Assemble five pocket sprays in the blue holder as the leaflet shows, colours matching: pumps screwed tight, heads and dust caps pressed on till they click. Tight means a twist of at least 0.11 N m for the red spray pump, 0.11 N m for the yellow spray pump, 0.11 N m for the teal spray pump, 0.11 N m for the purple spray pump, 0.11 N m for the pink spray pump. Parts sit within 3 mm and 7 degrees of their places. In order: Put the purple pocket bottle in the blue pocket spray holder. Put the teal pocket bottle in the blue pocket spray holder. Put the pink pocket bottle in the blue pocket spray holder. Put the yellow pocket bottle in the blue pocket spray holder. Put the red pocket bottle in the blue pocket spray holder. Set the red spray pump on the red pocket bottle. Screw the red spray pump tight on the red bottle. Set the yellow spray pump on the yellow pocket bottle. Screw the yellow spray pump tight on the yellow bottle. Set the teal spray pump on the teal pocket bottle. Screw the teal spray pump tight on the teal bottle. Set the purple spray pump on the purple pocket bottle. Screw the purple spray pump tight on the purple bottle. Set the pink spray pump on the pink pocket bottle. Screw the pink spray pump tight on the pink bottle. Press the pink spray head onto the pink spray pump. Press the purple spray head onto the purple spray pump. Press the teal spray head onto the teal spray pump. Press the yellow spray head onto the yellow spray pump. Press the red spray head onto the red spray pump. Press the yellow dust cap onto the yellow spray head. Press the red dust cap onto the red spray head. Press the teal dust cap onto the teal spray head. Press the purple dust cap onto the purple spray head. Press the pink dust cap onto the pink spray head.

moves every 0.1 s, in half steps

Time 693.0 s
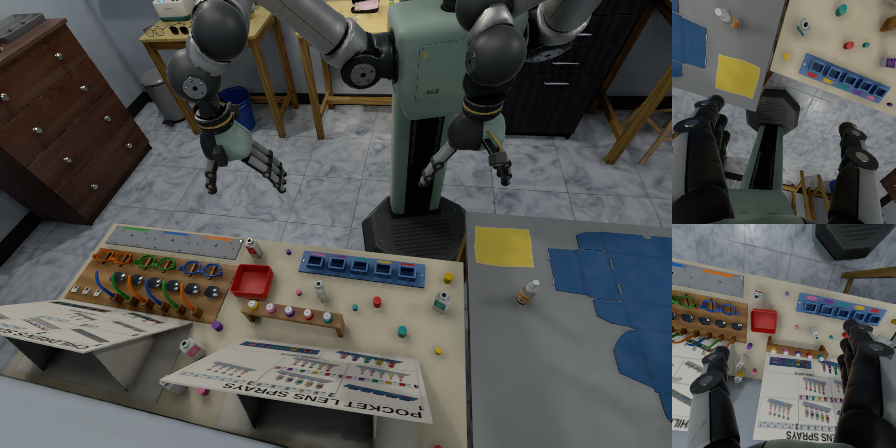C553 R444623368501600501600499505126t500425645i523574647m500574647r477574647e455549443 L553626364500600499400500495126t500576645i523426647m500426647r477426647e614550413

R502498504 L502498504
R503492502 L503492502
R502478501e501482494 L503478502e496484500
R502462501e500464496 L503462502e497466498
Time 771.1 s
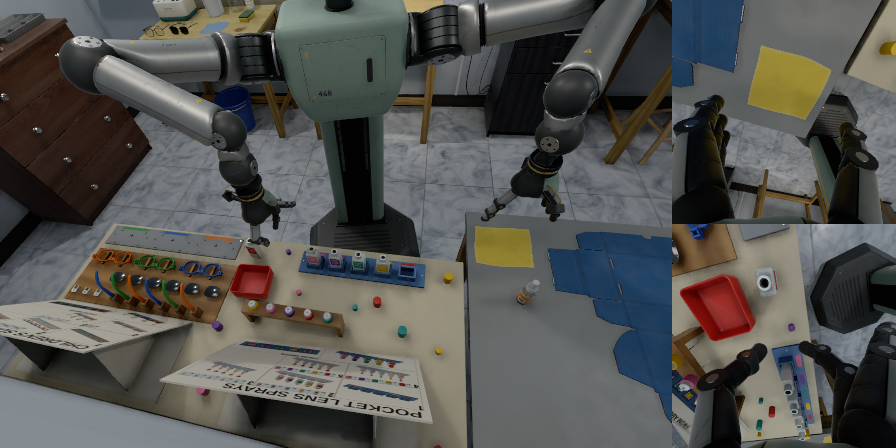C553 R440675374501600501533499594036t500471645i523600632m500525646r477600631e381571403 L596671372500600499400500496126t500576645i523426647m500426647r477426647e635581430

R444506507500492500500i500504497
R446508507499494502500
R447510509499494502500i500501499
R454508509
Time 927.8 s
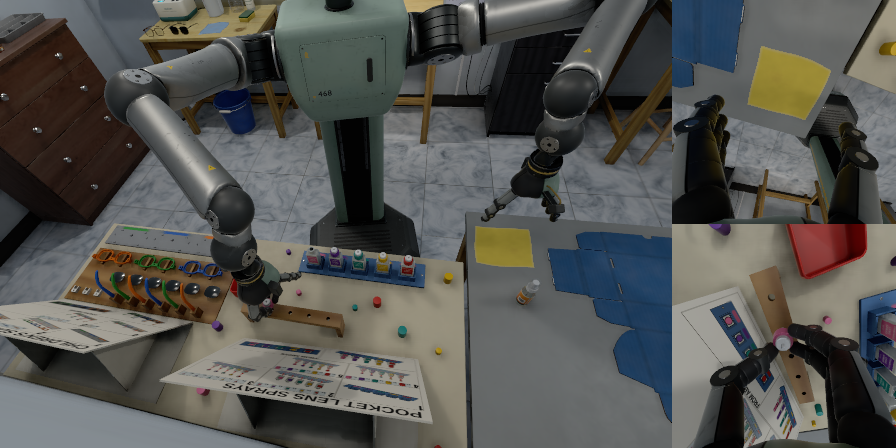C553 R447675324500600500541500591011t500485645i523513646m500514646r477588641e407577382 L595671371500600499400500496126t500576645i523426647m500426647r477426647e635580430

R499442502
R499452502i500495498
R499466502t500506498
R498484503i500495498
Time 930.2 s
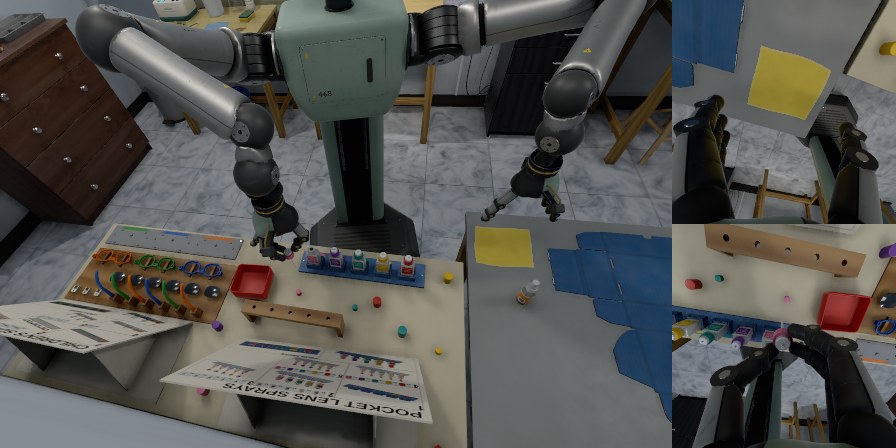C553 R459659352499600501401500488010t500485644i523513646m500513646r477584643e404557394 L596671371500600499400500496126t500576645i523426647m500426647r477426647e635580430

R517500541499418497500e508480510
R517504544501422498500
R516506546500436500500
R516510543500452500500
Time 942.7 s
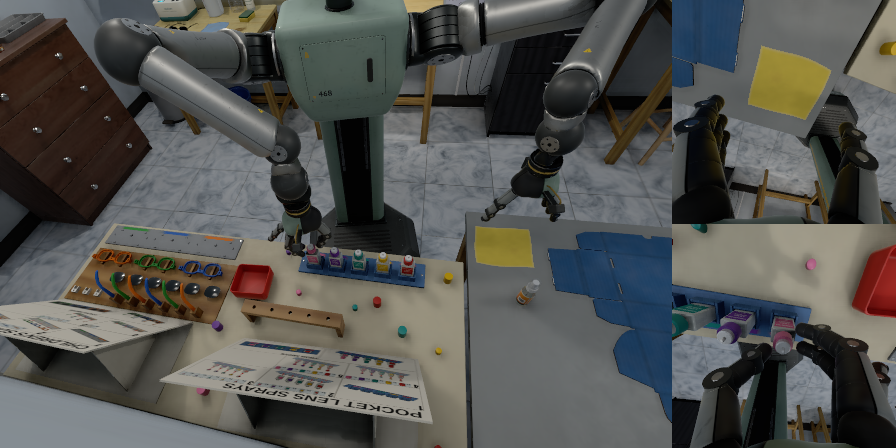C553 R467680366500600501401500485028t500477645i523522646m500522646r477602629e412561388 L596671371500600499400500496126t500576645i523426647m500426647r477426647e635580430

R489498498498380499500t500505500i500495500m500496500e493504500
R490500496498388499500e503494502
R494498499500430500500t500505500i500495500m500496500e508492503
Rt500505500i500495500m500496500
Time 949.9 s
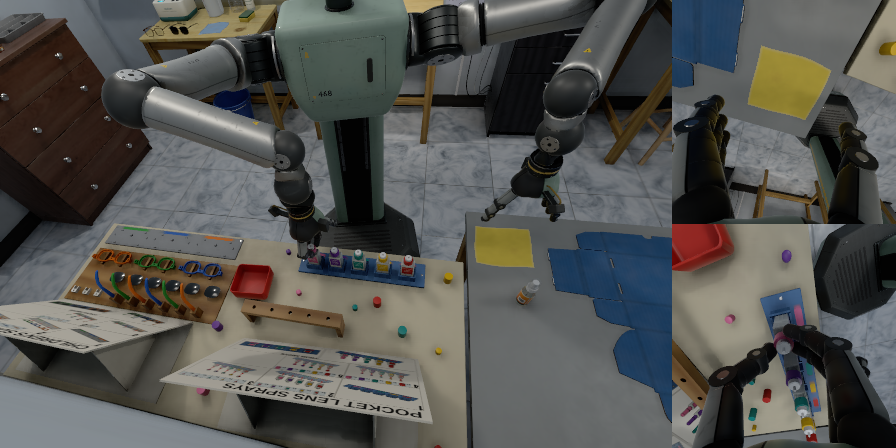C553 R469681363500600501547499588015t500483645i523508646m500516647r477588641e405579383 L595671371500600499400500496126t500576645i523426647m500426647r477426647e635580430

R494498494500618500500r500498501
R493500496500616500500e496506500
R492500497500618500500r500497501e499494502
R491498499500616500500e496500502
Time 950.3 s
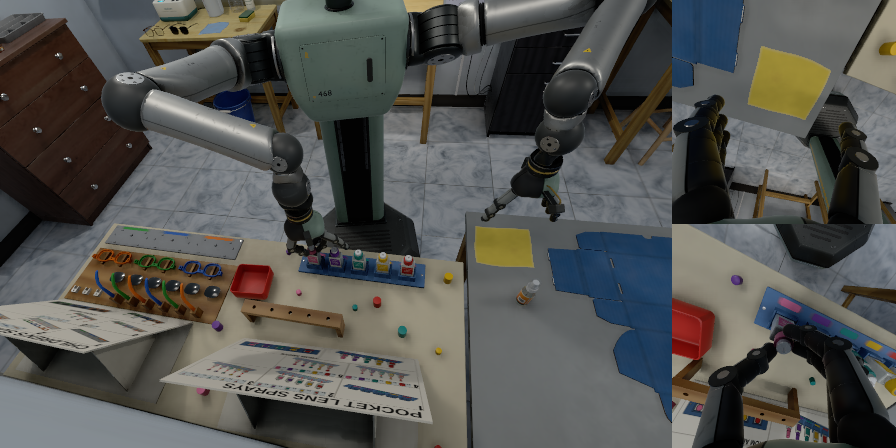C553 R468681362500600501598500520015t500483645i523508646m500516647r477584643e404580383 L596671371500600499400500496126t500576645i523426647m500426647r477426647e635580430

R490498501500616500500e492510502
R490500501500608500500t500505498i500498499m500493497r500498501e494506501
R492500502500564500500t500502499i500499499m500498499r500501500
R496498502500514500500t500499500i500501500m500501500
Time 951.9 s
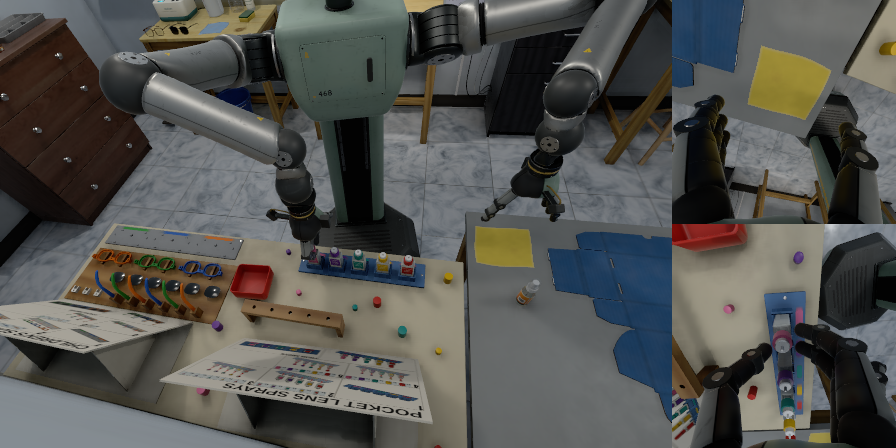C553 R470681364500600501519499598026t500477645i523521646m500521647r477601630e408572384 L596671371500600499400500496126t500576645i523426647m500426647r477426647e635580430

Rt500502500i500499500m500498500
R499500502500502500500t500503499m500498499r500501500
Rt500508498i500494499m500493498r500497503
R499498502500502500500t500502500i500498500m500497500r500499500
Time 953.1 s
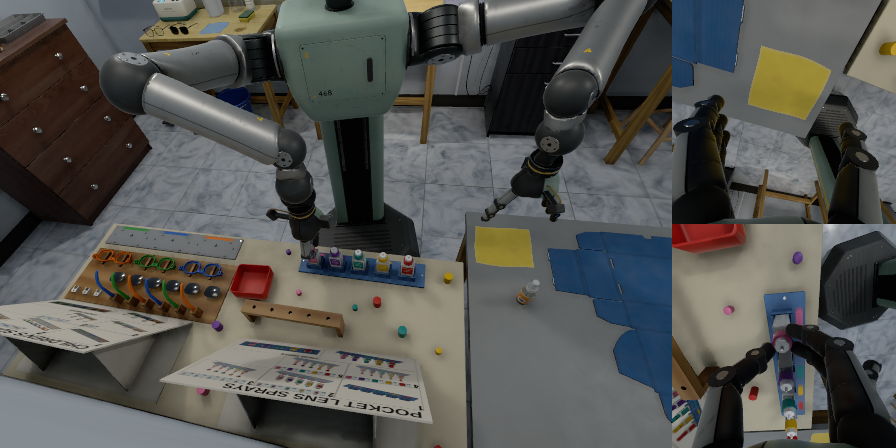C553 R470681364499600501521499598015t500482645i523511647m500515646r477598633e408572384 L596671371500600499400500496126t500576645i523426647m500426647r477426647e635580430

Rt500524489i500483492m500481493r500499501
R499498502t500524489i500483492m500482493r500496503
R499498502498506499500i500483492m500483493r500493505
R498498499498538499500t500522489i500482491m500483492r500493505
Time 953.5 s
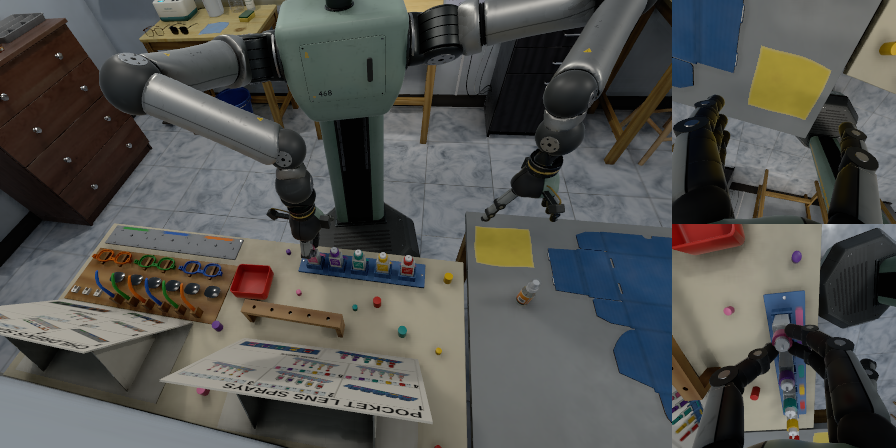C553 R470681364500600500526500597009t500485644i523510646m500512646r477593637e408572384 L596671371500600499400500496126t500576645i523426647m500426647r477426647e635580430

R498498496500572500500i500481491r500493504
R496498495500590500500t500523488i500480490m500482492r500493504e495516497
R493498496500594500500t500526486i500478489m500480491r500493504
R492498497500592500500t500528484i500475487m500478489r500493504
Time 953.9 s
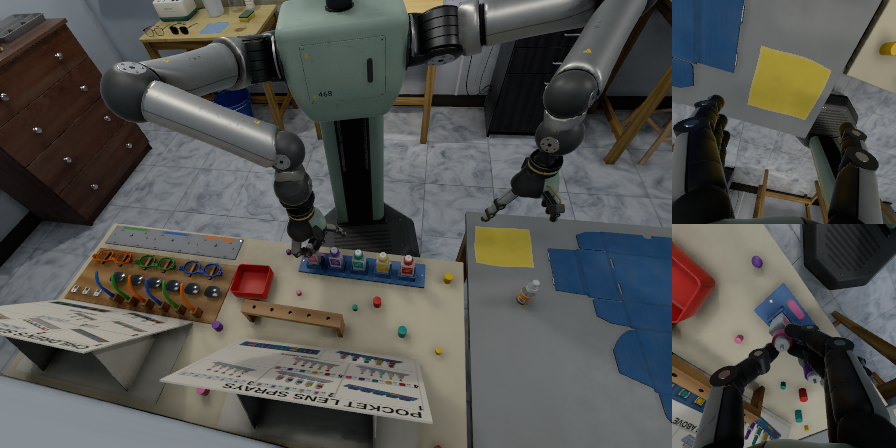C553 R469681362500600501580500560007t500486644i523510646m500511645r477585641e406576383 L596671371500600499400500496126t500576645i523426647m500426647r477426647e635580430

R492498497500588500500r500493504e492514497
R496500500500554500500e497508498
Rr500496502
hold
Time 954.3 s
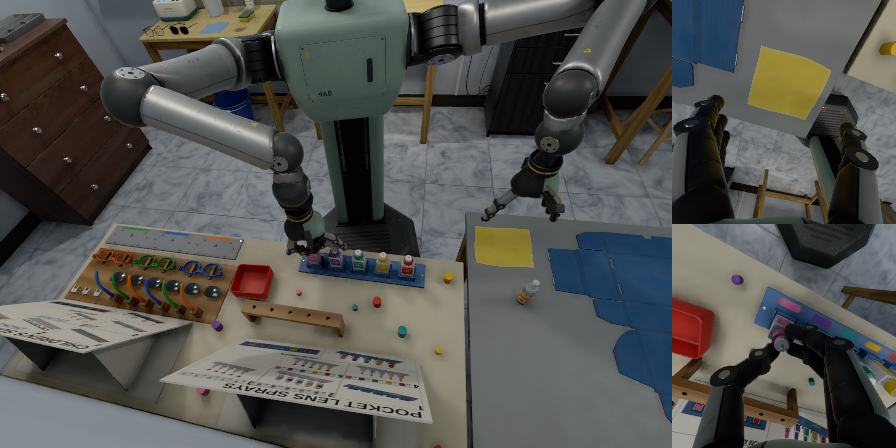C553 R468681362500600501595500532006t500486644i523510646m500510645r477579645e405578383 L596671371500600499400500496126t500576645i523426647m500426647r477426647e635580430

hold
R494498501498546499500
R491498499498586499500e490512501
R493498500500566500500
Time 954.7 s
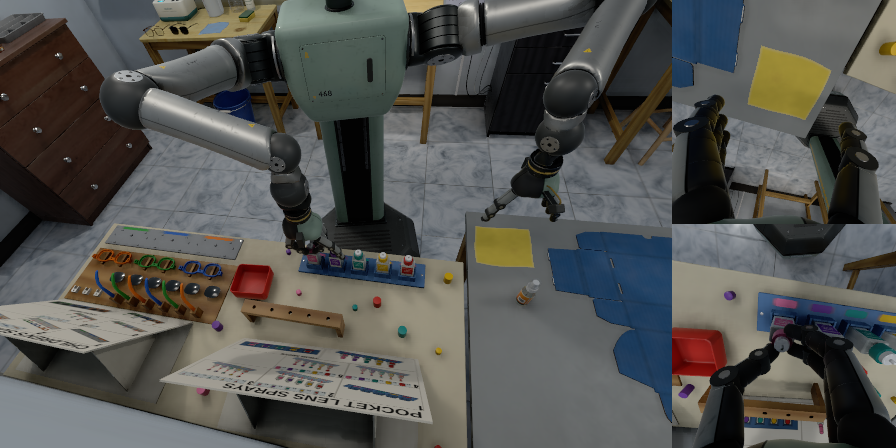C553 R468681362500600501600500495007t500486644i523509646m500510645r477579645e403579383 L595671371500600499400500496126t500576645i523426647m500426647r477426647e635580430

R496498502500526500500
hold
hold
R496498502500534500500
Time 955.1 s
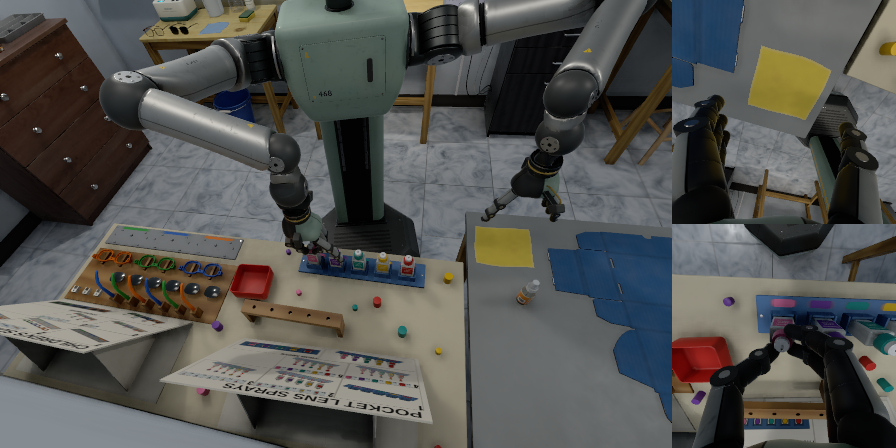C553 R467681362500600501599500488007t500486644i523509646m500510645r477579645e403579383 L596671371500600499400500496126t500576645i523426647m500426647r477426647e635580430

R493498503500562500500
R495498504500548500500
hold
Ri500479488m500475487r500499500
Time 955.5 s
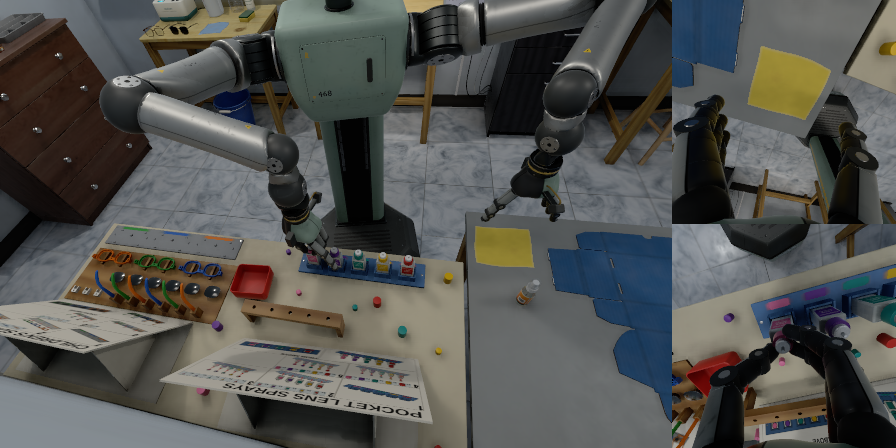C553 R467681362501600501593500462009t500486644i523507645m500513646r477579645e402581383 L595671371500600499400500496126t500576645i523426647m500426647r477426647e635580430

hold
Rt500521489i500484491m500481491
Rt500508497i500494498m500493498r500501500
Rt500499500i500500501m500500501
Ri500501500m500501500
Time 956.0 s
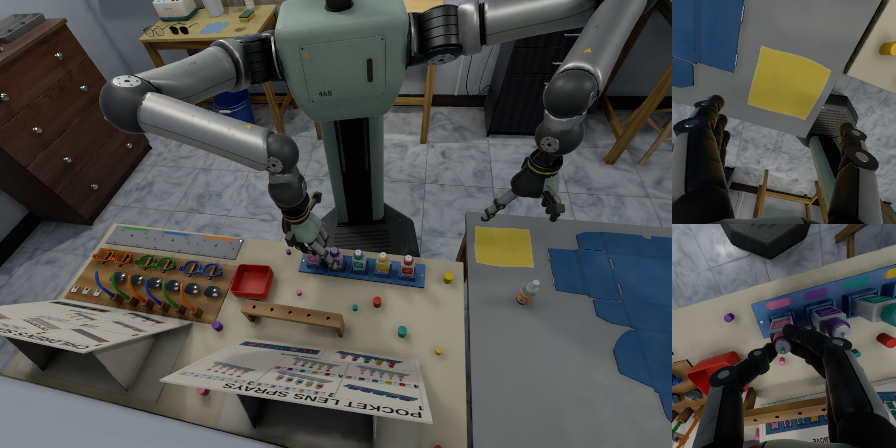C553 R467681362501600501593500462013t500484644i523508646m500514647r477579645e402581383 L596671371500600499400500496126t500576645i523426647m500426647r477426647e635580430

Rt500500499
Ri500502499
Rt500499499i500504500m500501499
Rt500494500i500511500m500505499r500508496
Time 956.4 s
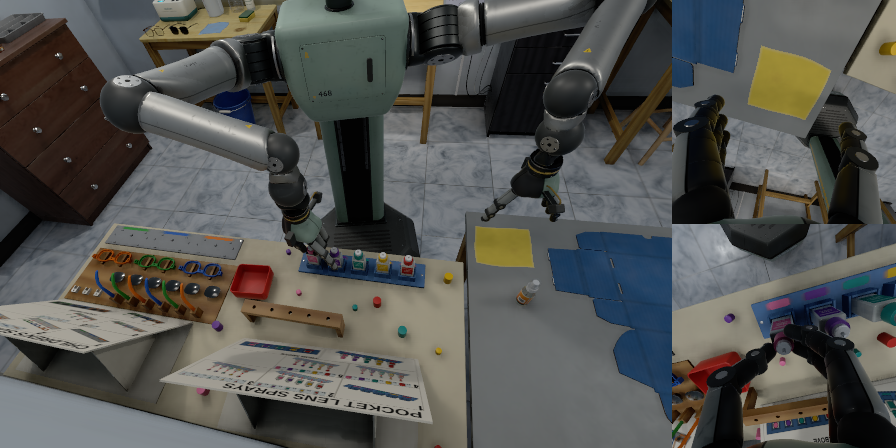C553 R467681362500600501592500462017t500482644i523509645m500516646r477579645e402581383 L596671371500600499400500496126t500576645i523426647m500426647r477426647e635580430

Rt500492501i500515501m500506500r500514492
Rt500492501i500513501m500506500r500517489
Rt500497501i500505501m500502501r500515489
Rt500500501r500511492
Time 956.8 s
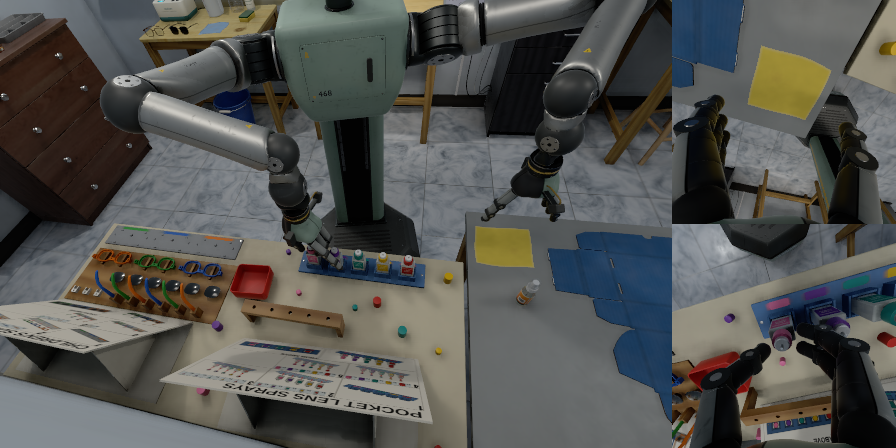C553 R467681362500600501592500461030t500475645i523523646m500522646r477595635e402581383 L596671371500600499400500496126t500576645i523426647m500426647r477426647e635580430

Rt500502500i500498500r500507494
hold
hold
R499492502
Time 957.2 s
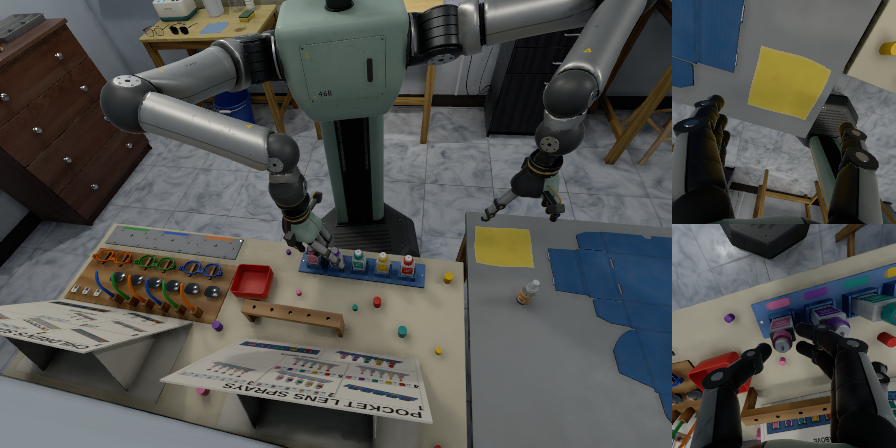C553 R467681362500600501592500461028t500476645i523522647m500522647r477602630e402581383 L596671371500600499400500496126t500576645i523426647m500426647r477426647e635580430

R499482502e502484504
R499470502e505468508
R499466502e510456511
R498474503
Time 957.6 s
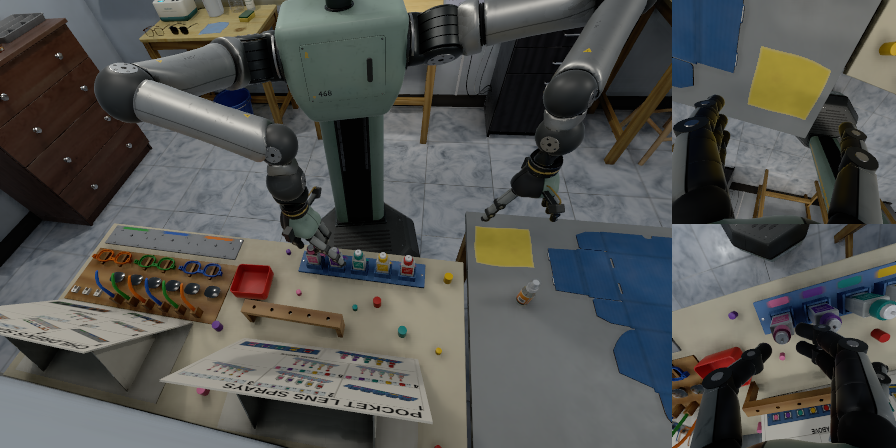C553 R467676362500600501592500462028t500477645i523522647m500522647r477602629e403575385 L596671371500600499400500496126t500576645i523426647m500426647r477426647e635580430

R497482501
R497492501
R497496501
hold
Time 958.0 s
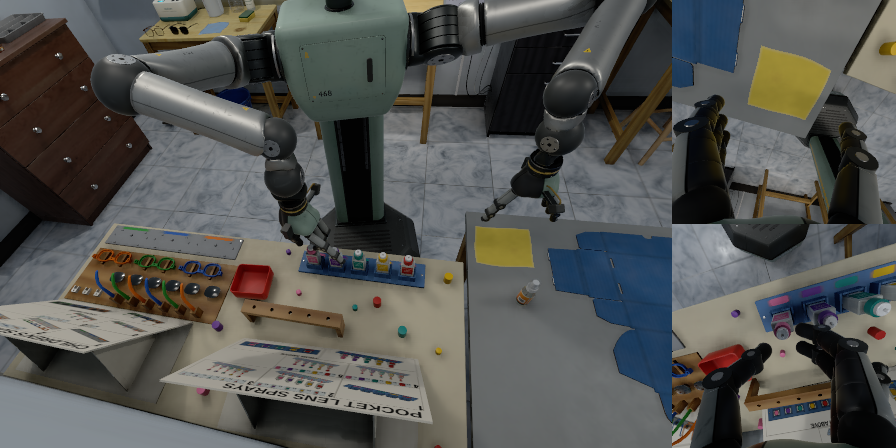C553 R467673362500600501592500461028t500477645i523522647m500522647r477602629e402573386 L595671371500600499400500496126t500576645i523426647m500426647r477426647e635580430

hold
Rt500498501i500504501m500502501
Rt500485505i500517503m500515504
Rt500470505i500545501m500533504
Rt500456500i500568488m500544499
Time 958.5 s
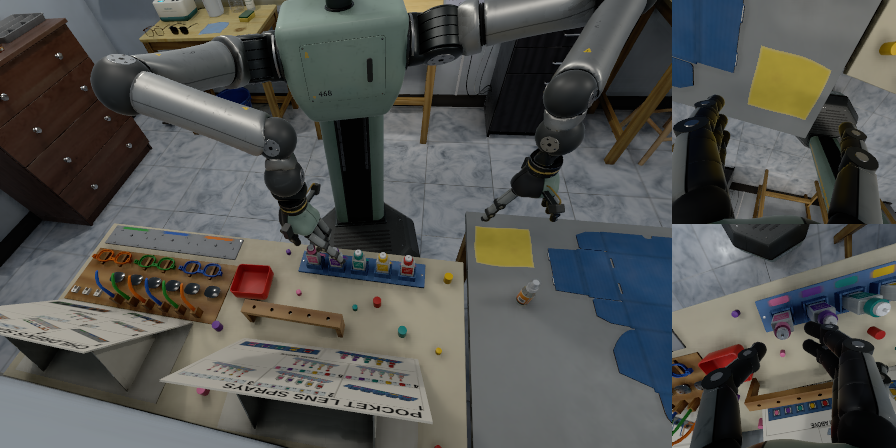C553 R467673362500600501592500461054t500465649i523540650m500536651r477602629e402573386 L596671371500600499400500496126t500576645i523426647m500426647r477426647e635580430

Rt500460496i500561480m500538496
hold
Ri500515489
Ri500507494
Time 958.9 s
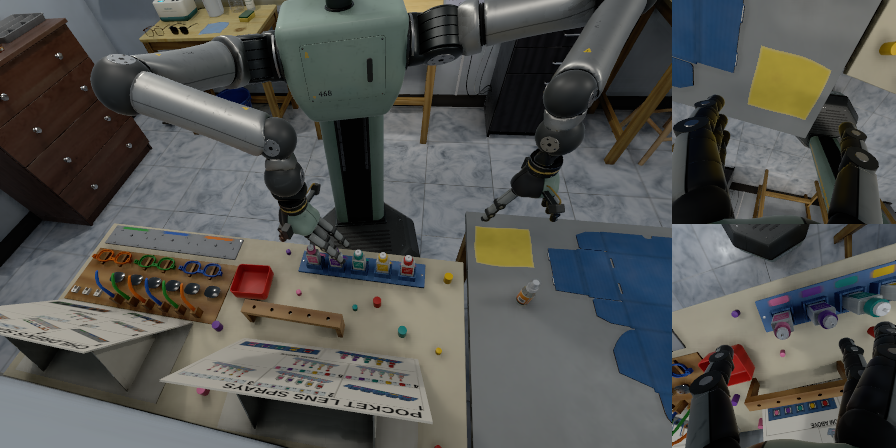C553 R467673362500600501592500461126t500428646i523599632m500573647r477602629e402573386 L596671371500600499400500496126t500576645i523426647m500426647r477426647e635580430

Rm500501499
Rt500502499m500497499
R497500498t500506500m500493500
R494500494t500509500m500491500
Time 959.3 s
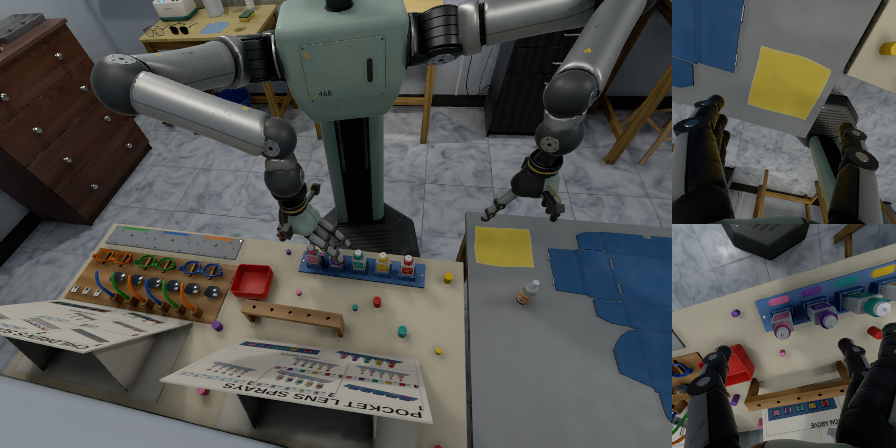C553 R467673361500600501592500461124t500429645i523602629m500570647r477602629e402573386 L596671371500600499400500496126t500576645i523426647m500426647r477426647e635580430

R491502492500498500500t500510500m500490500
R490504489500496500500t500509499m500490499
R490508489500496500500t500508499m500489499
R490508489498496499500t500506500m500489500
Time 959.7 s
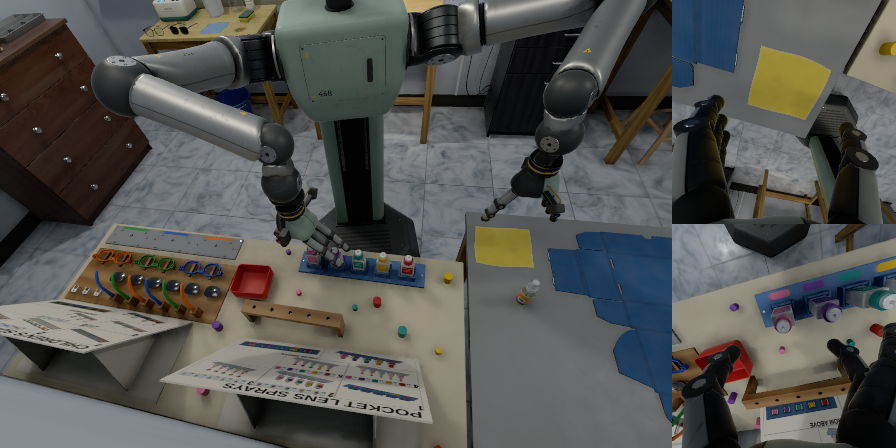C553 R465675359500600501593500463099t500440645i523602629m500557646r477602629e402574385 L596671371500600499400500496126t500576645i523426647m500426647r477426647e635580430

R492508490498494499500t500506500m500489500
R492508490498494499500t500507500m500489500
R492510490501494498500t500508500m500489500
R492510490501494498500t500508500m500489500
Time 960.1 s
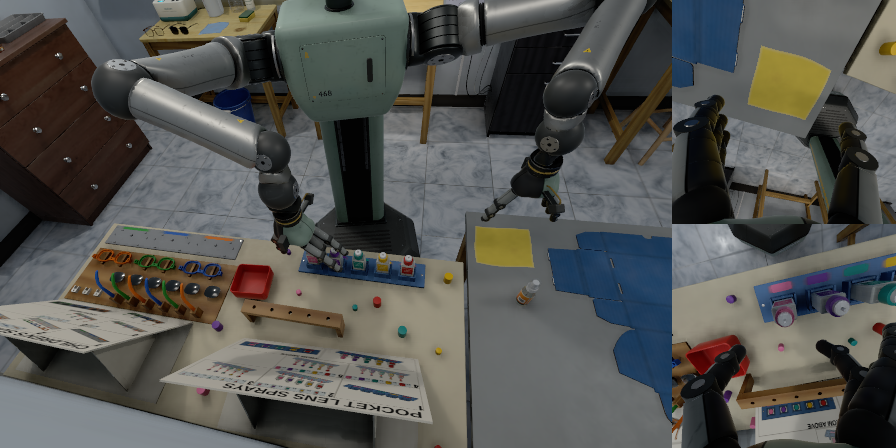C553 R464677356501600501595499467080t500446645i523602629m500544646r477602629e401575385 L596671371500600499400500496126t500576645i523426647m500426647r477426647e635580430

R492510490498494499500t500509499m500489500
R492510490498492499500t500509500m500488500
R492510490498492499500t500509500m500488500
R492510490498494499500t500509500m500488500
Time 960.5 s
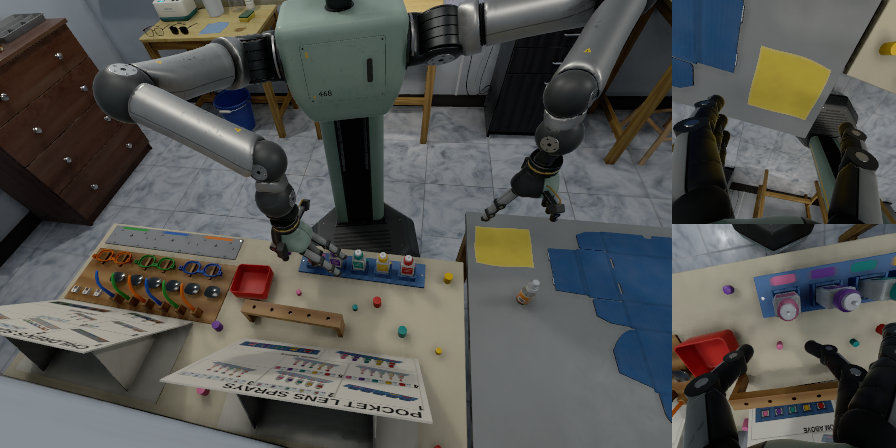C553 R462679354502600500596498473057t500456645i523602629m500530647r477602629e401577385 L596671371500600499400500496126t500576645i523426647m500426647r477426647e635580430

R494512491501494498500t500509500m500490500
R494512491501492498500t500510500m500495500
R492512490498492499500t500511500m500497500
R491510492498494499500t500512500
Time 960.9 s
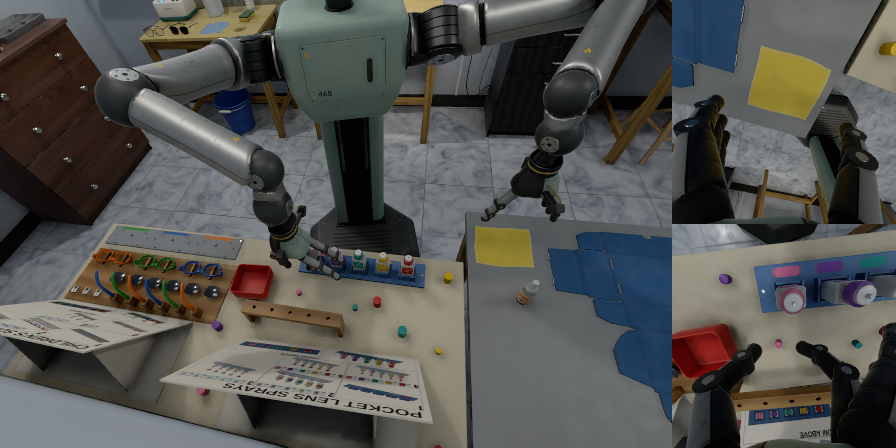C553 R461682351503600500597498478038t500466645i523602629m500521647r477602629e401579385 L596671371500600499400500496126t500576645i523426647m500426647r477426647e635580430

R493510493498494499500t500512500
R494512491498494499500t500508498i500499502m500487496r500499502
R494512491500492500500t500501500i500500501m500499500r500501500
R493512493501492498500t500502500
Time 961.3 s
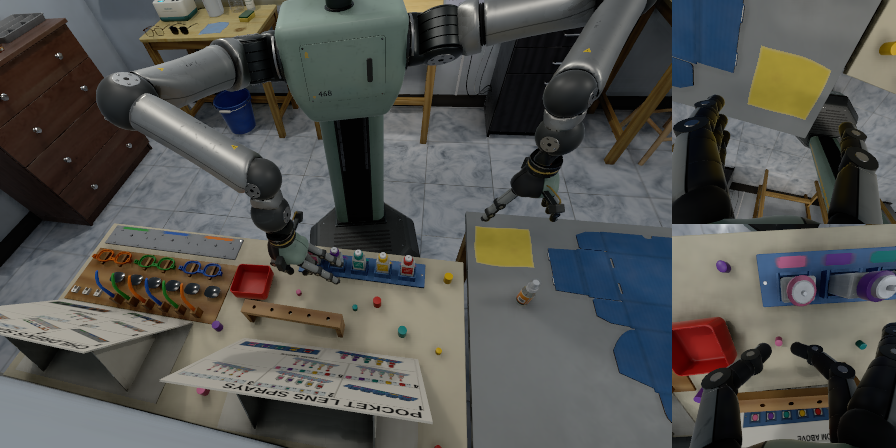C553 R460685349503600500598497483021t500476644i523603629m500514645r477602629e401580384 L595671371500600499400500496126t500576645i523426647m500426647r477426647e635580430

R493512493499494497500t500502501
R493512493498494499500
R494512491500494500500t500502500i500501499
R494512491500496500500i500502498m500501500e508502495
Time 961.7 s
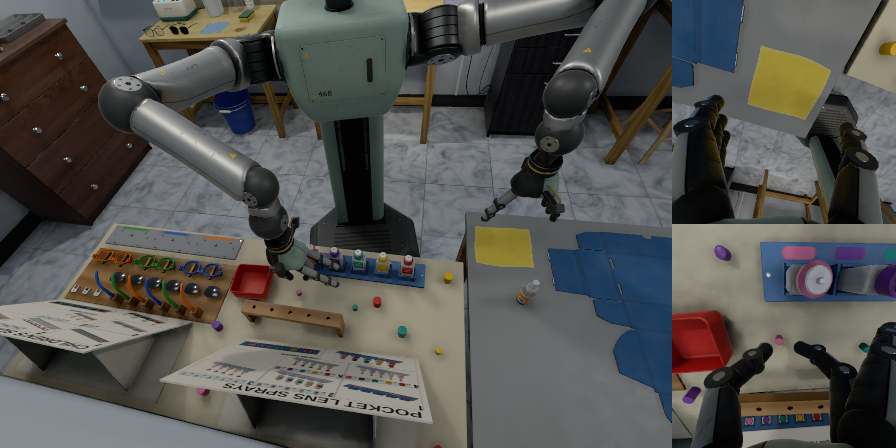C553 R459688347504600500599496488024t500478645i523601631m500519646r477601630e400582384 L595671371500600499400500496126t500576645i523426647m500426647r477426647e635580430

R493512493498496499500
R494512494498494499500
R494514494
R494514494501496498500
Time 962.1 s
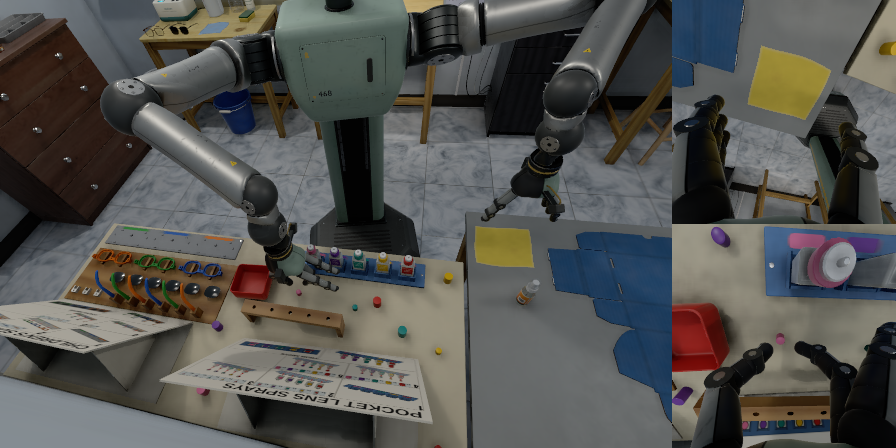C553 R458691345504600500600496491024t500478645i523601631m500520646r477601630e401583383 L595671371500600499400500496126t500576645i523426647m500426647r477426647e635580430

R494514494
R494512494
R495508497
R496506500
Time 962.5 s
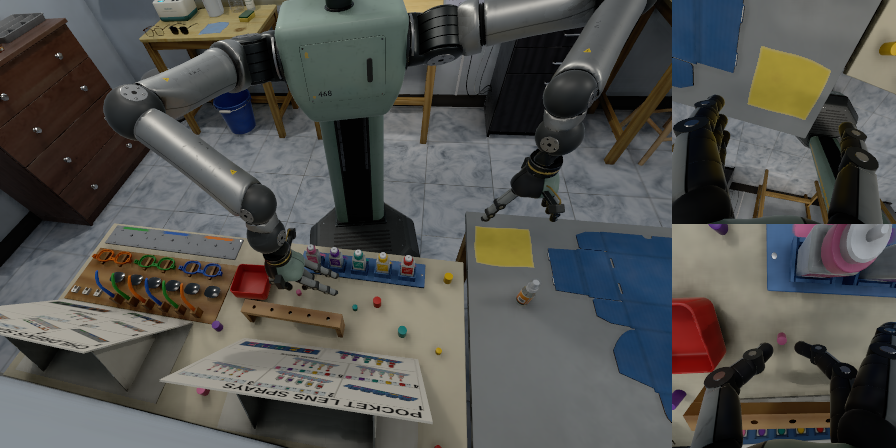C553 R457694343505600501600495492024t500478645i523601631m500520646r477601630e401585382 L596671371500600499400500496126t500576645i523426647m500426647r477426647e635580430

R497504501
hold
R499500502
R499500502
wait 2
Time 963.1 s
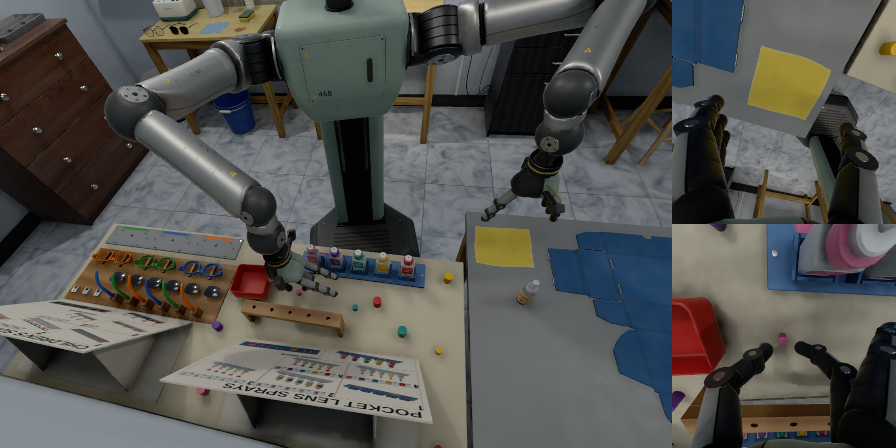C553 R457695343505600501600495492024t500478645i523601631m500520646r477601630e401585382 L596671371500600499400500496126t500576645i523426647m500426647r477426647e635580430

R499510502
R499520502
R499522502
R497518501
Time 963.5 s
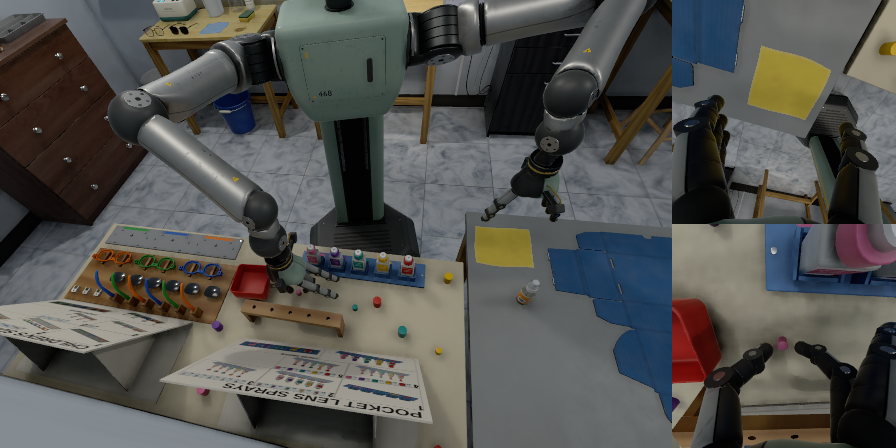C553 R457698343505600501600495492024t500478645i523601631m500520646r477601630e402588382 L596671371500600499400500496126t500576645i523426647m500426647r477426647e635580430

R496512502
R498506503
hold
R499500502
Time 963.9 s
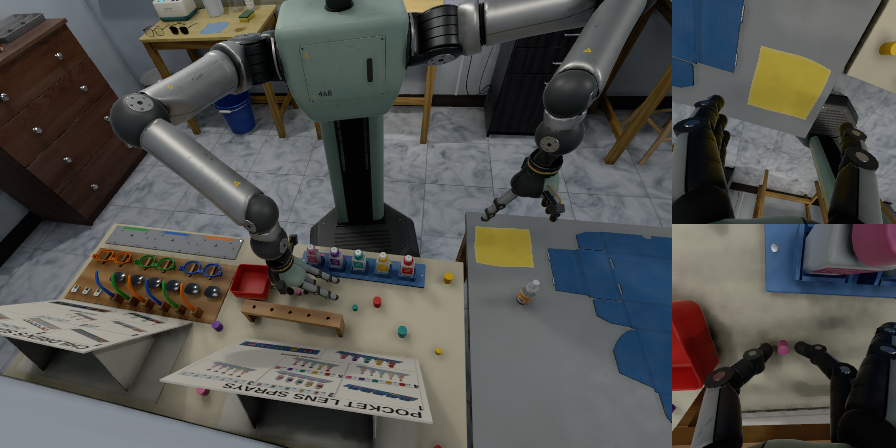C553 R457700343505600501600495492024t500478645i523601631m500520646r477601630e402589381 L596671371500600499400500496126t500576645i523426647m500426647r477426647e635580430

Rt500502500i500502498m500499500
Rt500505500m500495500
Rt500505500
Rt500505500m500495500
Rt500505500m500495500
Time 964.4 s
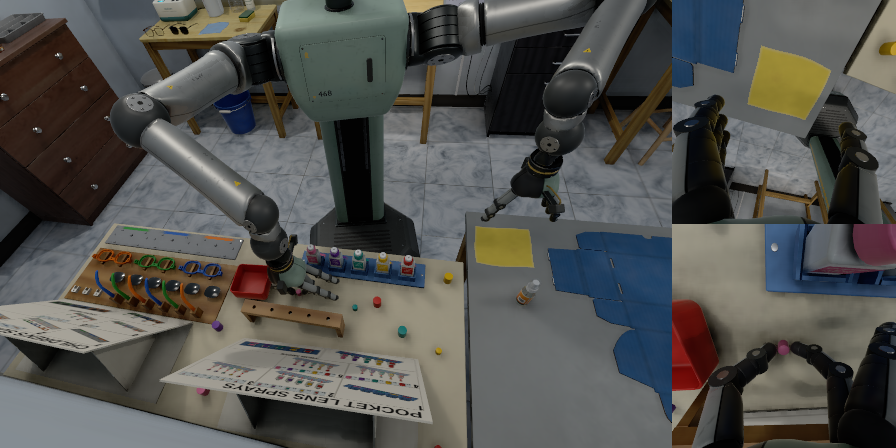C553 R457700343505600501600495492014t500483645i523600631m500515647r477601630e402589381 L595671371500600499400500496126t500576645i523426647m500426647r477426647e635580430

Rt500505500m500495500
Rt500505500m500495500
Rt500502499i500502498m500497499r500501499
R499498502i500500499m500497498r500499500
R499490502i500499500r500498501
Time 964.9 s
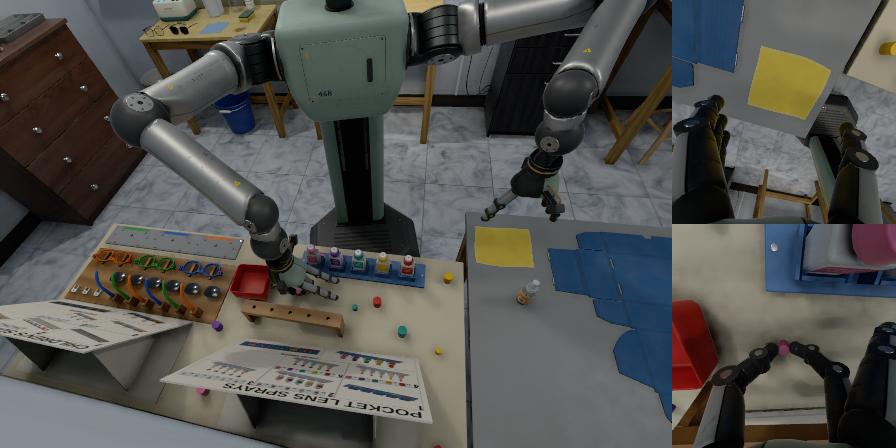C553 R457700343505600501600495492011t500485645i523599632m500513647r477600631e402589381 L595671371500600499400500496126t500576645i523426647m500426647r477426647e635580430

R499480502r500499501
R499472502i500501499r500501499
R499470502e502478504
R499476502e503482502
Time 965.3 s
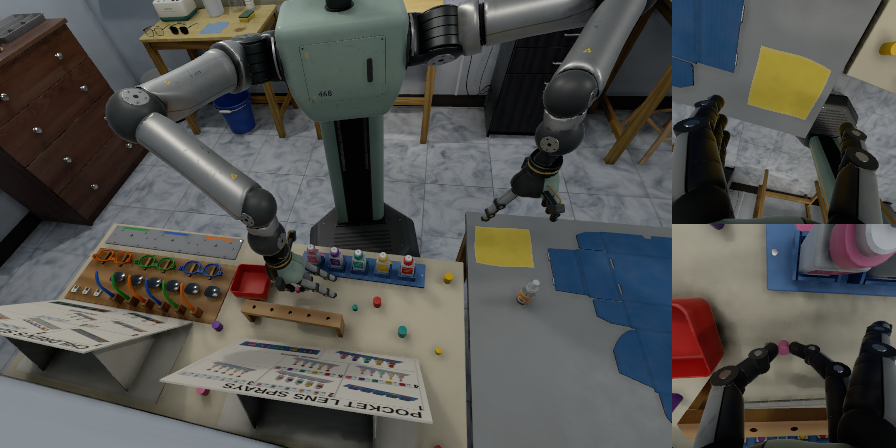C553 R457695343505600500600495492011t500485645i523595636m500513646r477598633e401585382 L595671371500600499400500496126t500576645i523426647m500426647r477426647e635580430

R499484502r500498501
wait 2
Rr500499501
hold
R499496502
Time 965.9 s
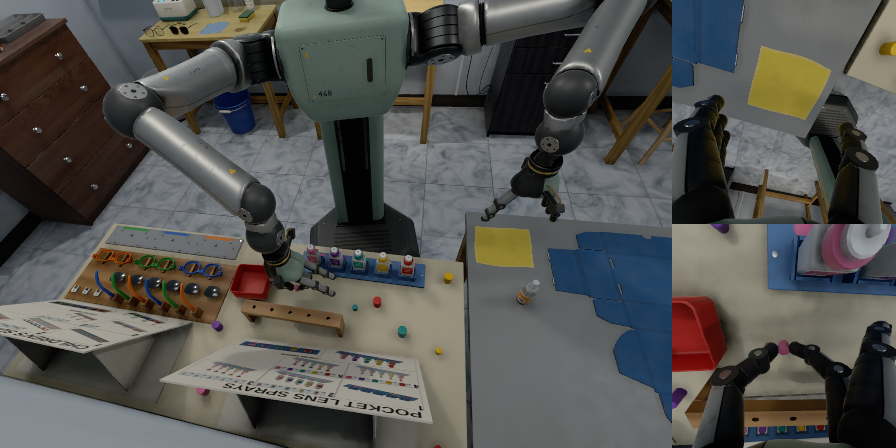C553 R457693343505600501600495492011t500485645i523595636m500513646r477596635e401584383 L596671371500600499400500496126t500576645i523426647m500426647r477426647e635580430

R499486502
R498470503
R500446507500496500500
R504426512500488500500
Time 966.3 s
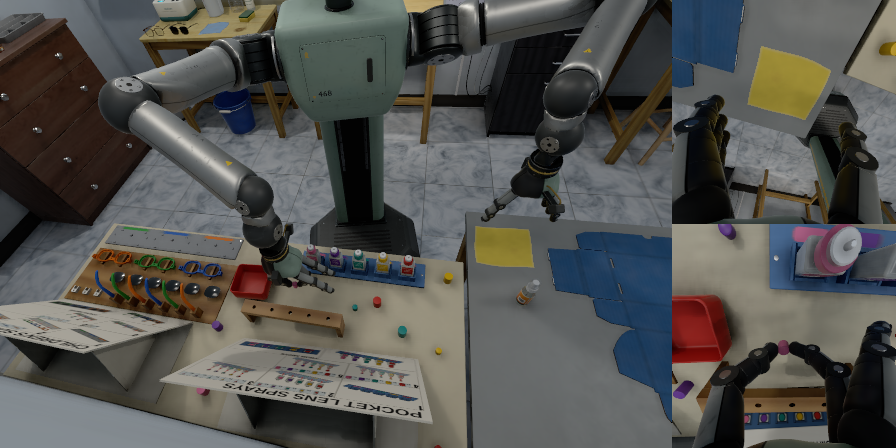C553 R457687344505600501600495493011t500485645i523595636m500513646r477595635e400581384 L595671371500600499400500496126t500576645i523426647m500426647r477426647e635580430

R509422520500468500500
R513430529500448500500e504450517
R517444537500436500500e509454515
R520460543501432498500e509464513
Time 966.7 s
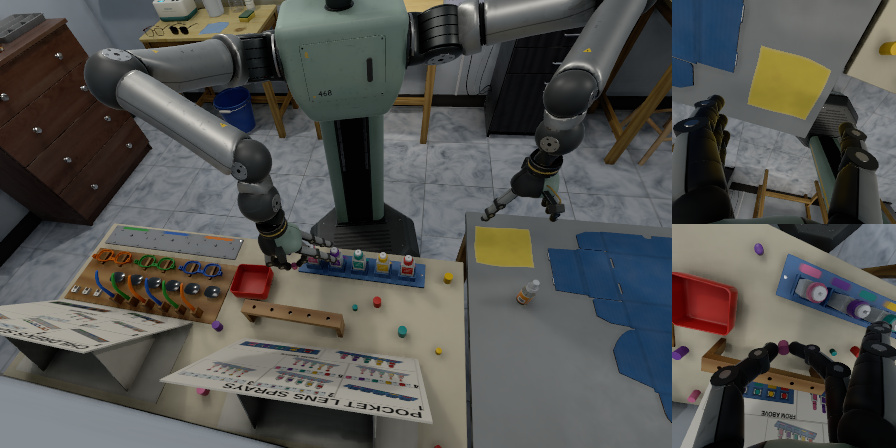C553 R460672349505600502596495527011t500485645i523595636m500513646r477595635e400570388 L596671371500600499400500496126t500576645i523426647m500426647r477426647e635580430

R525476551501432498500e509474508
R527490555500436500500e513482501
R525506551500452500500e515494495
R522516544501468498500e511502493
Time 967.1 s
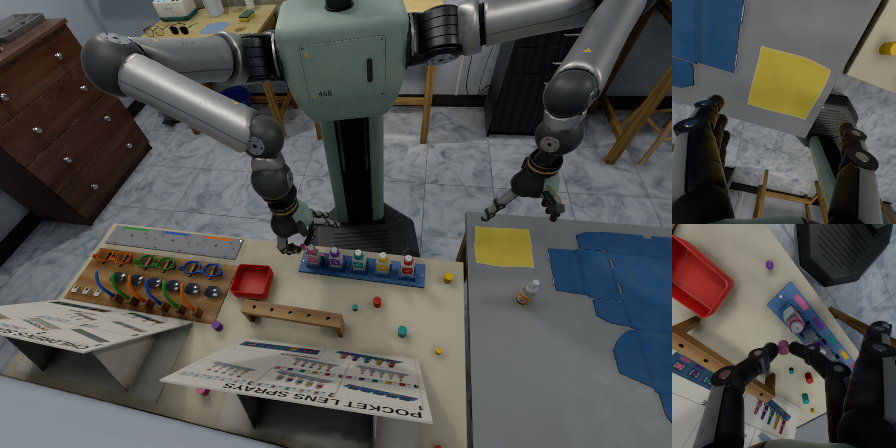C553 R465670360504600504574495567011t500485645i523595636m500513646r477595635e402566389 L596671371500600499400500496126t500576645i523426647m500426647r477426647e635580430

R513518529501486498500
R504516517
R502508508
hold
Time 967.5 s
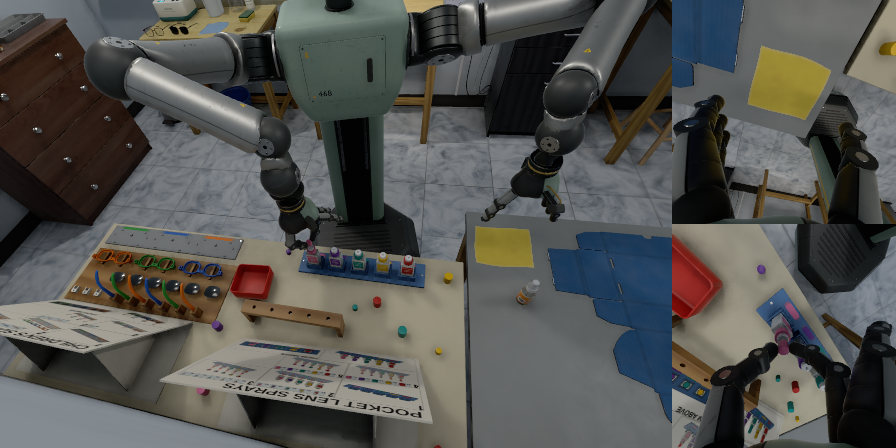C553 R467673364504600505570494571011t500485645i523595636m500513646r477595635e403567388 L595671371500600499400500496126t500576645i523426647m500426647r477426647e635580430

R499498502
hold
Rt500505498m500493498
R497502501t500514494i500503498m500479491r500498501
R497506501t500525487i500501499m500465478r500495503
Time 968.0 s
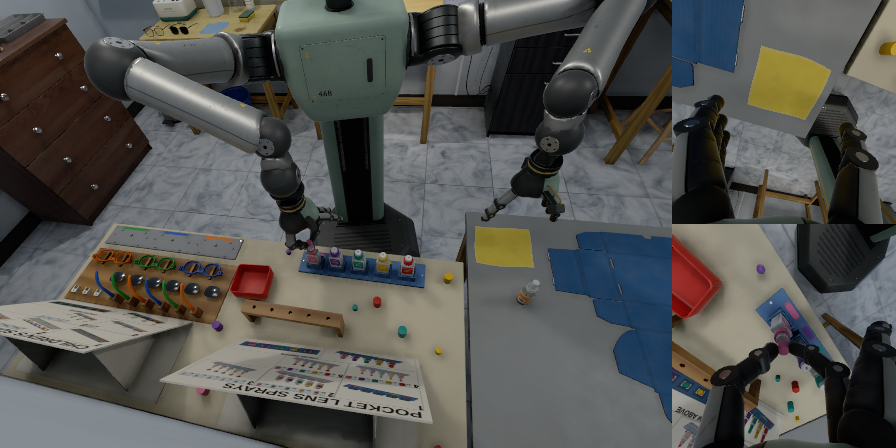C553 R467673364504600505570494571009t500485644i523595636m500512646r477595635e403568388 L596671371500600499400500496126t500576645i523426647m500426647r477426647e635580430

R499506502t500530482i500498501m500458469r500493504
R501502503i500495503r500493504
R501500503t500529482i500493505m500458469r500494504
R500500500t500524487i500493504m500463476r500494503
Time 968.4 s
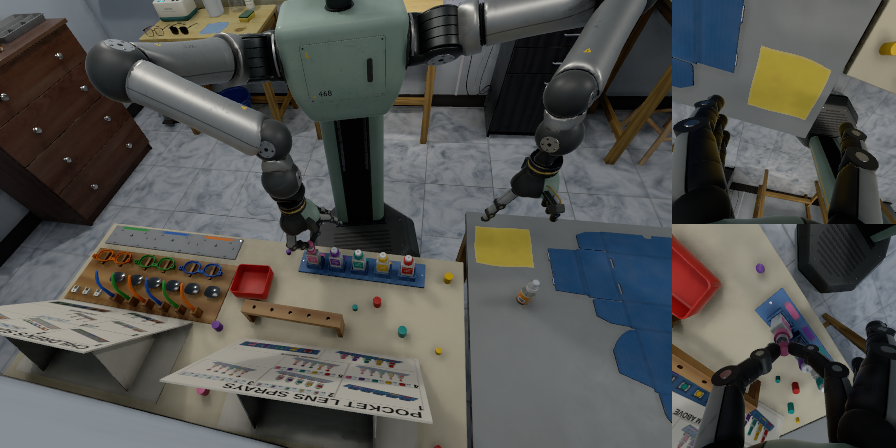C553 R468674364504600505570494571006t500488643i523591638m500511646r477587640e403568388 L596671371500600499400500496126t500576645i523426647m500426647r477426647e635580430

R496500500t500518491i500493504m500470483r500493504
R493500500t500513495i500493504m500478490r500493504
R495500504t500512495i500493504
R499500506t500513495i500493503m500478489r500495502
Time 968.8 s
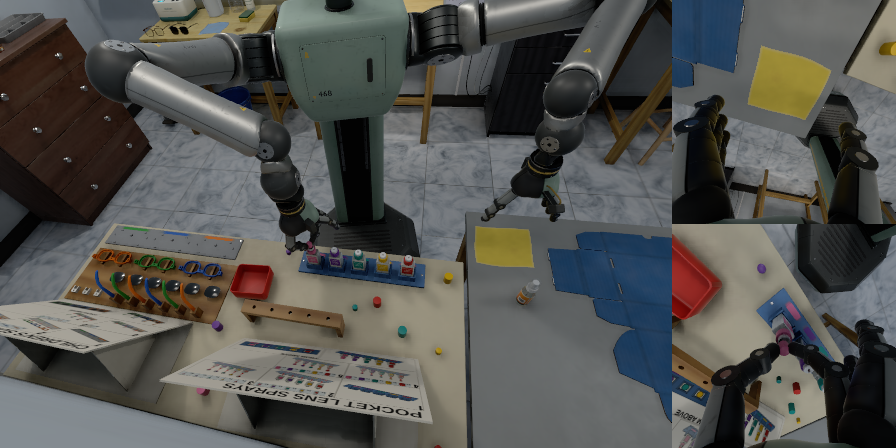C553 R467674364504600505570494571007t500487644i523583643m500512646r477580644e403568388 L596671371500600499400500496126t500576645i523426647m500426647r477426647e635580430

R500500504
R499502502
R500506500
R499510502t500516493m500476488r500501500
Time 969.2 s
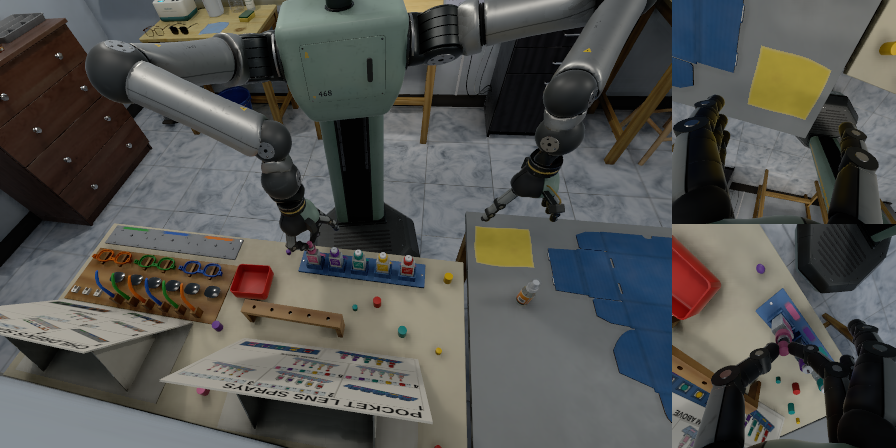C553 R467675364504600504570494571007t500486644i523578645m500511646r477576645e403569388 L596671371500600499400500496126t500576645i523426647m500426647r477426647e635580430

R499514502t500519491m500472485
R498516503t500522489m500468481r500501500
R498518503t500525487m500465478
R498522503t500527484m500462474
